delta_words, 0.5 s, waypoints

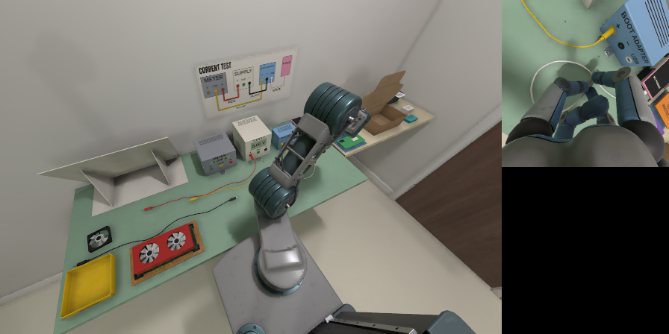R 275 639 614, -26 91 31, 82 4 57, 0, tips 0 -5 156, 29 0 158, 0 14 161, 23 0 98. Base. Head -28 51. Camera 736, 0 78 62, 100 0 0

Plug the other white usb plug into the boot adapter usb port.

R right 11 down 33 away 76 cw 6 tipleft 6t500508495i500500500m500485493r500500500 B500500500 E501500
